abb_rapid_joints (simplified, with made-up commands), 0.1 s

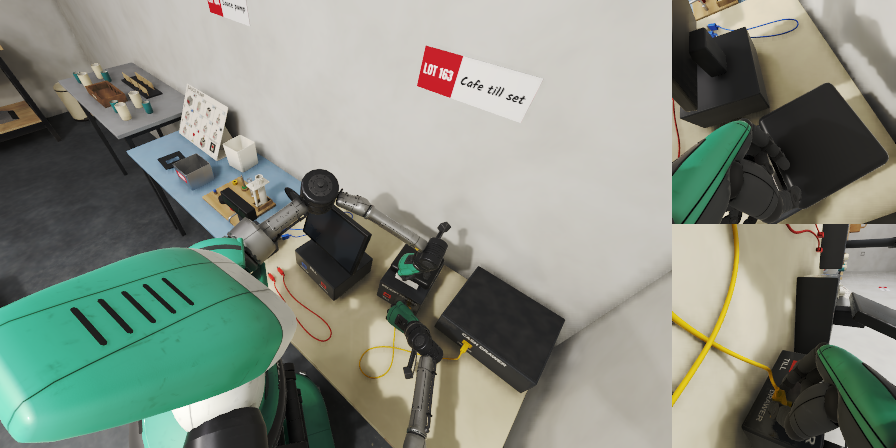R joints 60 12 -74 70 97 -41 -116, 516 162 45, 58 48 -66, -67 74 -5, 1, tips 18 36 123, 16 59 124, 7 45 63, -10 43 56, -22 42 51. L joints 112 32 -122 81 -88 84 0, 578 228 152, 45 -13 -88, 54 -75 38, 12, tips 15 -26 124, 16 -63 123, 6 -43 74, -10 -41 66, -22 -39 59. Torso joints 291. Base. Camera 163 -207 963, 19 65 -74, 96 -26 2
T_ROB_R: MoveAbsJ [59.6,11.9,-74.1,70.2,96.7,-40.9,-116.4], v10, fine, tool0;
T_ROB_R: g_MoveTo 1.4;
T_ROB_R: Set_thumb [18.4,35.6,123.0];
T_ROB_R: Set_index [15.9,59.0,124.1];
T_ROB_R: Set_middle [6.6,44.9,62.5];
T_ROB_R: Set_ring [-10.2,42.8,55.7];
T_ROB_R: Set_little [-22.1,42.0,50.6];
T_ROB_L: MoveAbsJ [111.8,31.9,-121.6,81.0,-87.6,84.0,-0.4], v10, fine, tool0;
T_ROB_L: g_MoveTo 12.2;
T_ROB_L: Set_thumb [15.4,-25.8,124.1];
T_ROB_L: Set_index [15.6,-62.6,123.1];
T_ROB_L: Set_middle [6.1,-43.5,74.4];
T_ROB_L: Set_ring [-9.9,-40.5,65.7];
T_ROB_L: Set_little [-21.5,-39.2,59.2];
Set_torso [291.0];
Set_base [0.0,0.0,0.0];

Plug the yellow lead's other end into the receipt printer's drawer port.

T_ROB_R: MoveAbsJ [59.7,11.0,-73.8,68.7,97.1,-41.1,-117.3], v60, fine, tool0;
T_ROB_R: g_MoveTo 0.0;
T_ROB_R: Set_thumb [19.4,35.6,123.0];
T_ROB_R: Set_index [15.9,60.0,124.1];
T_ROB_R: Set_ring [-10.4,43.0,55.6];
T_ROB_R: Set_little [-21.6,42.0,50.4];
T_ROB_L: MoveAbsJ [110.0,31.6,-122.0,80.1,-87.3,82.7,-0.9], v150, fine, tool0;
T_ROB_L: g_MoveTo 31.1;
T_ROB_L: Set_thumb [15.5,-25.9,123.9];
T_ROB_L: Set_index [8.7,-99.9,123.3];
T_ROB_L: Set_middle [5.7,-43.5,73.9];
T_ROB_L: Set_ring [-9.9,-40.2,65.5];
T_ROB_L: Set_little [-21.3,-39.4,58.6];
Set_torso [290.1];
Set_base [-0.1,0.0,0.0];
